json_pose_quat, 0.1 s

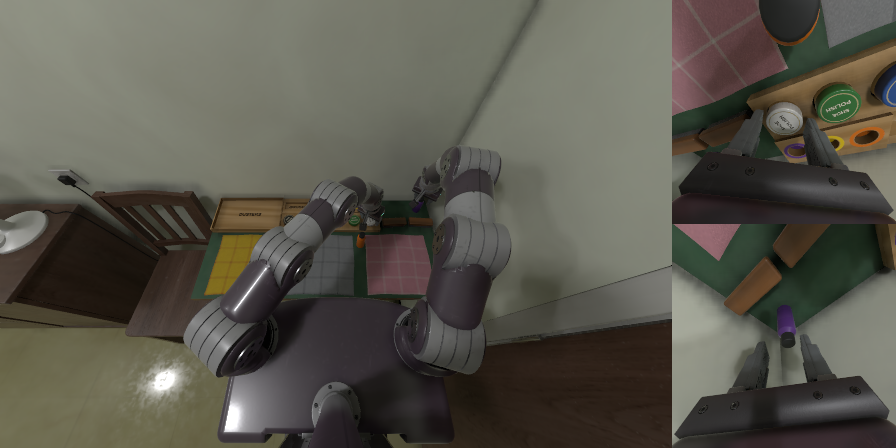R 595 -356 116, 32 -20 -93, 54 84 0, 45. L 538 -147 47, 20 -13 -97, 55 83 0, 57. Base. Head 0 58. Camera 13 -2 845, 53 0 -85, 0 -100 0
{"right": {"position": [0.595, -0.356, 0.116], "rotation": [0.186, 0.279, 0.941, -0.053], "gripper": 0.045}, "left": {"position": [0.538, -0.147, 0.047], "rotation": [0.118, 0.286, 0.950, -0.034], "gripper": 0.057}, "base": [0.000, 0.000, 0.000], "head": [0.002, 1.010]}

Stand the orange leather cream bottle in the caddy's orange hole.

{"left": {"position": [0.534, -0.144, 0.075], "rotation": [0.119, 0.286, 0.950, -0.033]}}
